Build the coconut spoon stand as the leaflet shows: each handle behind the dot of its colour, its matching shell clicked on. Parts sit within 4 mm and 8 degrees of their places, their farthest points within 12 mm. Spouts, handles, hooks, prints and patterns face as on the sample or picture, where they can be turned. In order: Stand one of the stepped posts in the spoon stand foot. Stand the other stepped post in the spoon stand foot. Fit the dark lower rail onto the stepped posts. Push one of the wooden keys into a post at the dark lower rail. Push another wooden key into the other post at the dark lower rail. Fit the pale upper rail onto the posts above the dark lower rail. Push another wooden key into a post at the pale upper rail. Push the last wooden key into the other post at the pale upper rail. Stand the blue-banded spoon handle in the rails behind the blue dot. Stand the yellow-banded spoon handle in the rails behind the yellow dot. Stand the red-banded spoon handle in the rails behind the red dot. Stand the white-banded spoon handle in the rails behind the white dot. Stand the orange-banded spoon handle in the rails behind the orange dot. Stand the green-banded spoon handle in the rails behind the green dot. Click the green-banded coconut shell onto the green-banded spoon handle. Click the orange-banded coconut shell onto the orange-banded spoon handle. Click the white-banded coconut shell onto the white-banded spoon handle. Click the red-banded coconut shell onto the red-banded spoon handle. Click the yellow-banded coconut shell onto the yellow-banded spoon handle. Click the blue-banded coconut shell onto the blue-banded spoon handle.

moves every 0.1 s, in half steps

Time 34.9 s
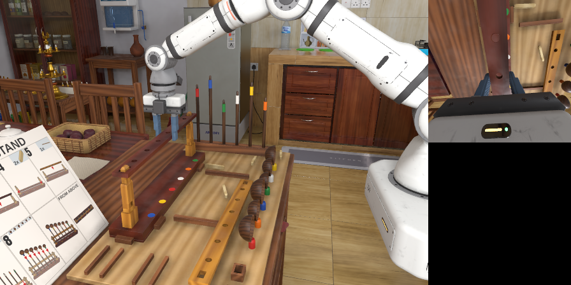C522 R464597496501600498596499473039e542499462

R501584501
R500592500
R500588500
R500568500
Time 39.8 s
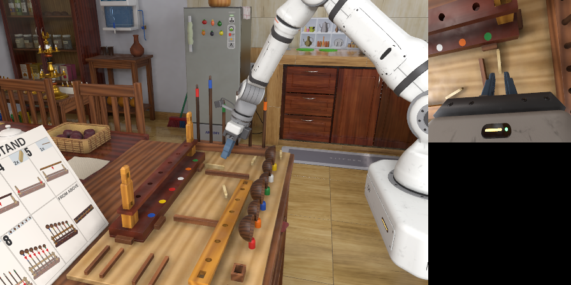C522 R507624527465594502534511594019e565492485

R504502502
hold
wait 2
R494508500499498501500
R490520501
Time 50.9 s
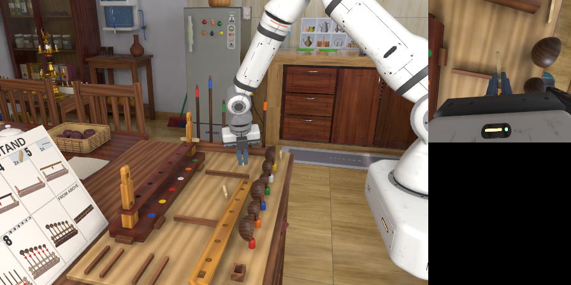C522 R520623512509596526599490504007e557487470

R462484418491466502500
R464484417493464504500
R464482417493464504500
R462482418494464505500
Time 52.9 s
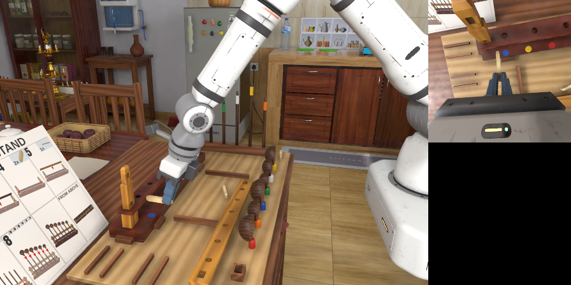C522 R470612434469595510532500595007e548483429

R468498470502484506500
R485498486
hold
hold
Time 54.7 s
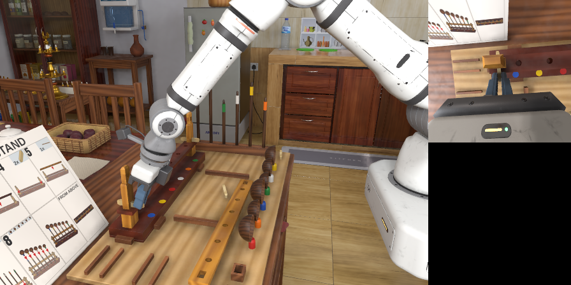C522 R453614435466594508526501596008e540492429

hold
hold
hold
hold
R500500500500500500510
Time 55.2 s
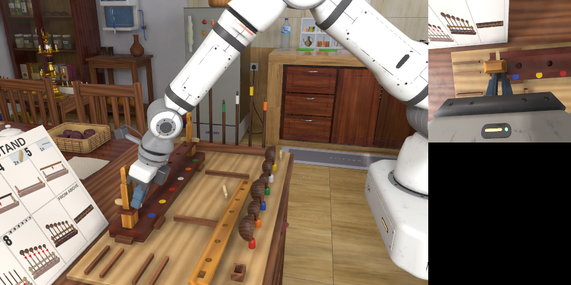C522 R453614435466593509526500596008e539492429

hold
hold
hold
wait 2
R504488499
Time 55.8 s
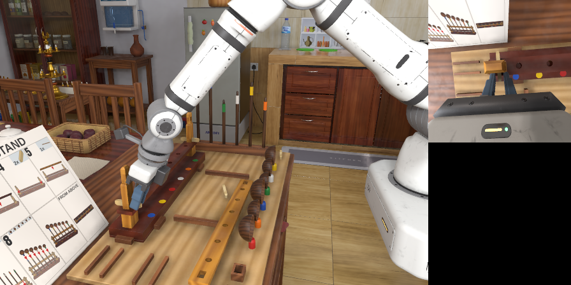C522 R453614435466593509526500596018e539492429

R511476498
R520470498497506500500
R528476499493514498536
R533486501489524496500
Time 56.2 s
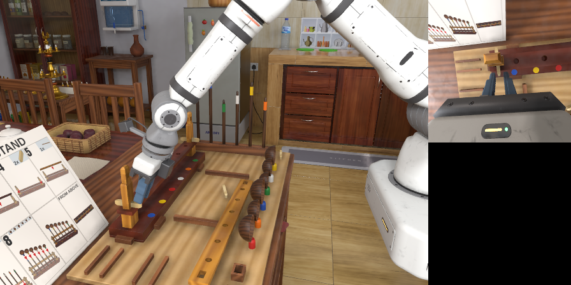C522 R456609435466594509531502595018e543488429

R540498502486530494500
R542504503485534495500
R545508503485536495500
R545510503486536494500
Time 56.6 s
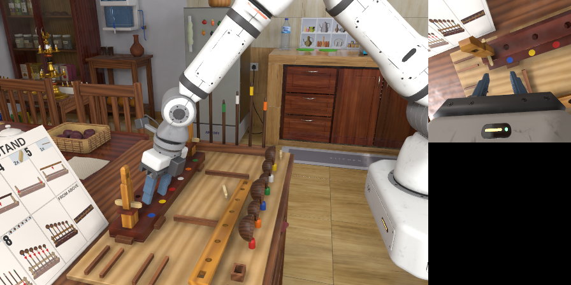C522 R464610435471596506551510585051e546485430

R544510501486538494500
R542510503486538494500
R542508503486536494500
R544510504488536492500
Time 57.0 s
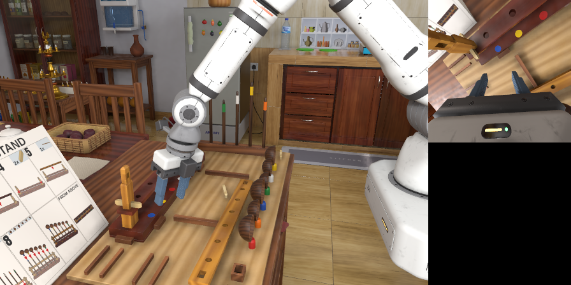C522 R472611436476597504570514570054e548483431

R544510504488536492500
R544510504488538492500
R545508503491538492500
R544508501491538492500
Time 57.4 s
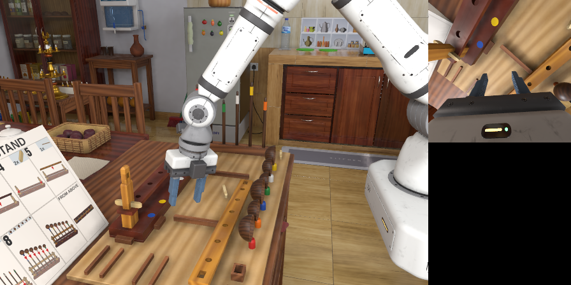C522 R482614437483599501588514545054e550481432

R544510501491536492500
R542510503491538492500
R544508504492538491500
R544508504492538491500
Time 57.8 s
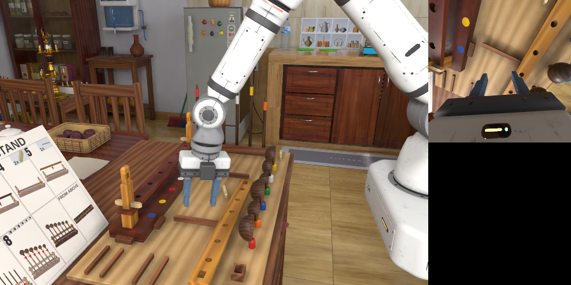C522 R491615437489599499597511519054e551480433

R542508503492536491500
R542510503494538490500
R542510503494538490500
R542510503494536490500
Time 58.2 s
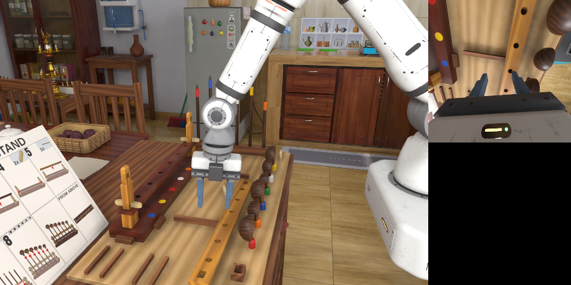C522 R499617438495600496600505492054e553479435

R540508502495534491500
R531504502496526493500
R518502500499516496500
R508500501500508497500
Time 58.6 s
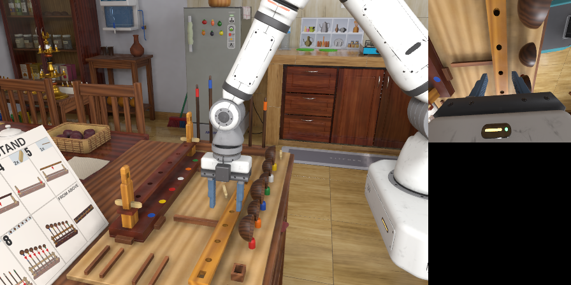C522 R505618438499600494596500474054e554478436

hold
R500500500
hold
hold
R501512499
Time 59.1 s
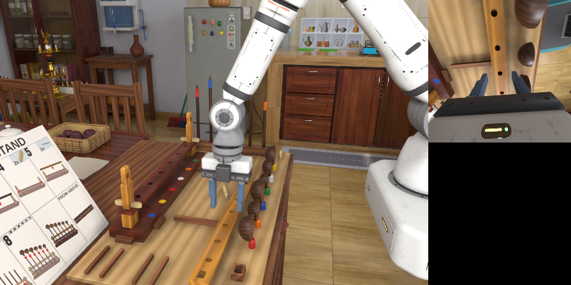C522 R506619438499600495596499473054e553478436

R500526497
R499544496499498501500
R499552496
R500550497
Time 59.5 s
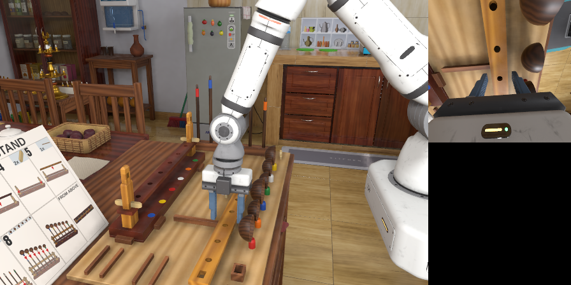C522 R506626438499600494596499473054e548483436

R499536499
R500518500
R500506500
hold
R500500500500500500460
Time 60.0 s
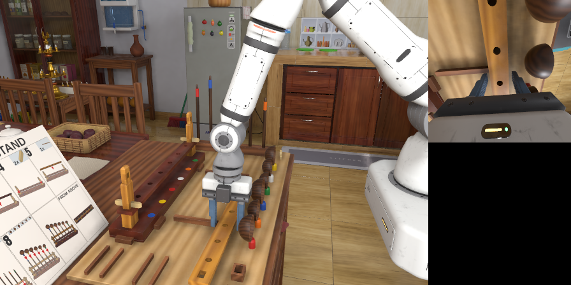C522 R506631437499600494596499473054e545487436

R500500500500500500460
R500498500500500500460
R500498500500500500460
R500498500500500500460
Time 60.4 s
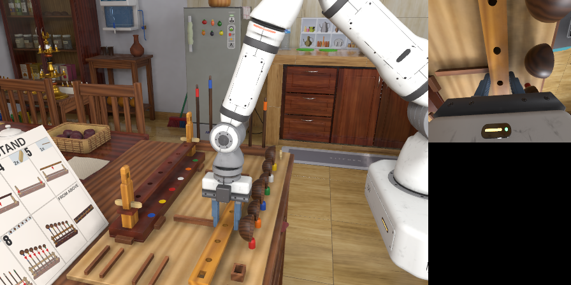C522 R506631437499600494596499473040e545487436

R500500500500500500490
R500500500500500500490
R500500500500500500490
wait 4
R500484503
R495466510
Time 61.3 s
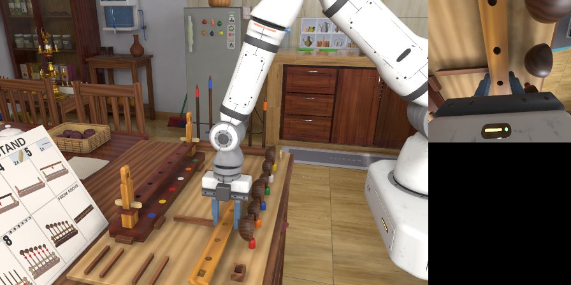C522 R505629438499600494596499473039e545486436

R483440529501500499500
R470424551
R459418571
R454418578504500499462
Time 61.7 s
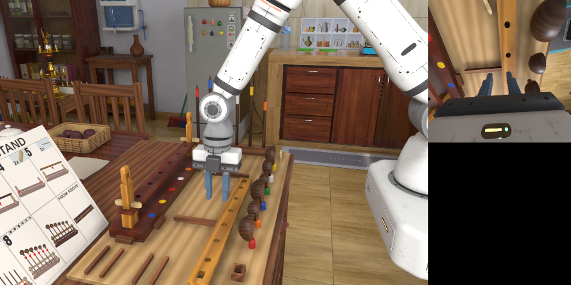C522 R500617446500600494596499473030e552480440

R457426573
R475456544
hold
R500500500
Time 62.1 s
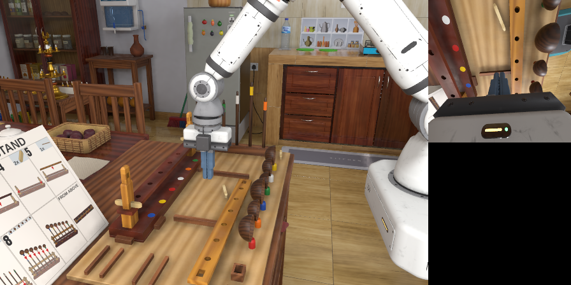C522 R494607456500600496596499474000e555478443

hold
hold
R505506490
R513514478500500500540
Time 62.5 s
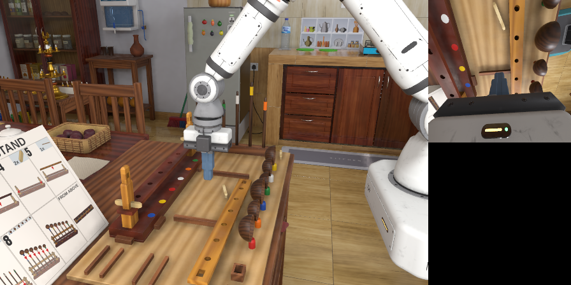C522 R495608455500600496596499474000e555478443

R522528456499500501540
R532540440499500501540
R537548430497500500540
R537546433497500500540
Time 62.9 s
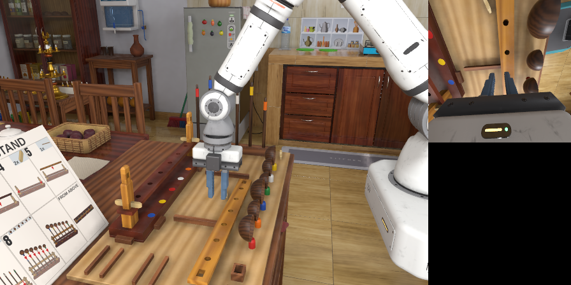C522 R501616443500600495596499474025e554479439

R529534448499500501533
R518522466499500501500
R509510484
R503504495
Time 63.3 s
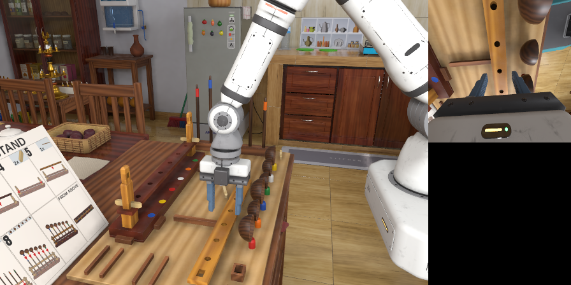C522 R505620437499600494596499474054e552480435

hold
hold
R500512500
R499526499
R499544499
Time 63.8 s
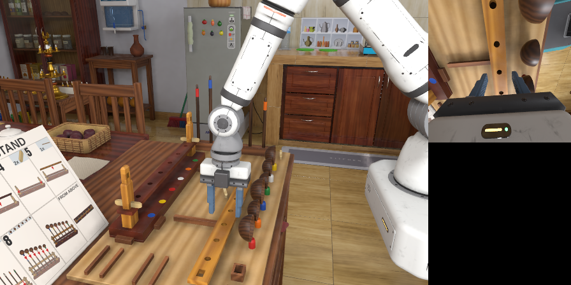C522 R505622437499600494596499474054e550481435

R497550497499502501500
R499546499
R499534499
R500520500
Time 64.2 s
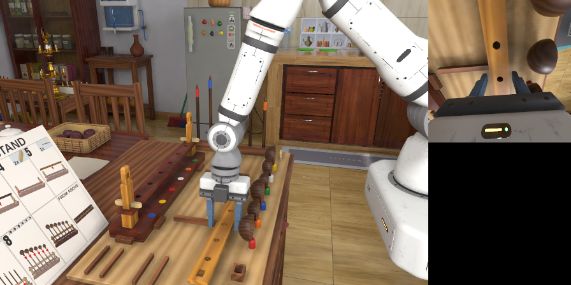C522 R504631436499600494596499473054e544487436

hold
hold
R501498499500500500460
R501498499500500500460
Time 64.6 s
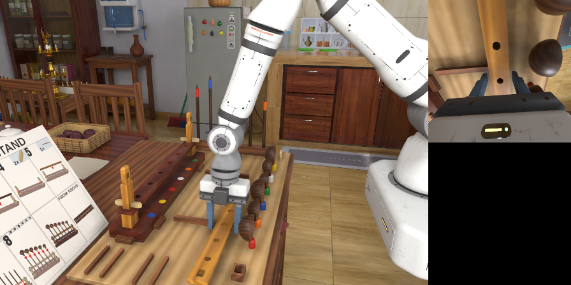C522 R504632436499600494596500473054e544488436

R500500500500500500460
R500500500500500500460
R500500500500500500460
hold
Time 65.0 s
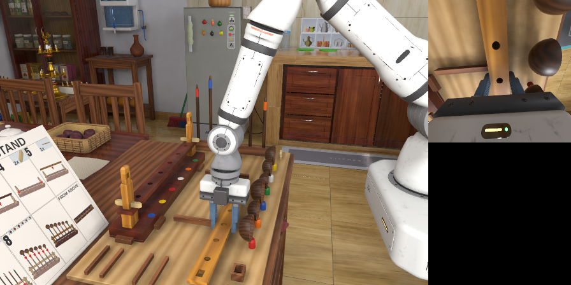C522 R504632436499600494596500473040e544488436

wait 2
R500484503
R495466510
R483440529501500499500
R472424549
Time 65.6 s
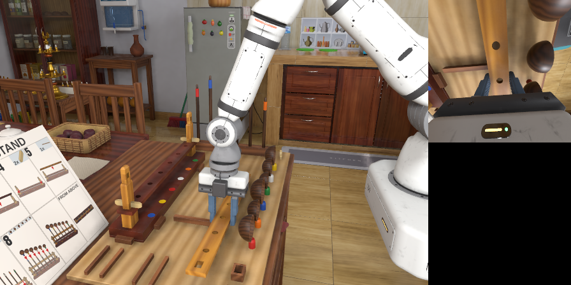C522 R504628437499600494596500473040e547484437

R461416567504500499500
R457418575
R454418578504500499500
R454418578504500499500
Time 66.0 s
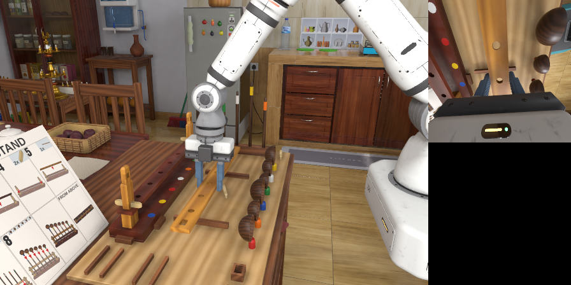C522 R494610453499600496596499473040e554479442

R456420580504500499500
R456420580504500499500
R456422577
R458426570504500499500
